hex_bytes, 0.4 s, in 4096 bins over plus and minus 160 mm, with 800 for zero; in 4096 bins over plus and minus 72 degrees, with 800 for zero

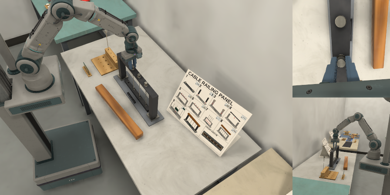R -81 977 1039, 0 100 0, -82 0 -58, 16. Base. Camera 1220, 0 77 63, 100 0 0

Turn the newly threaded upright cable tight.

8037FA800802800D3CEE8800800800
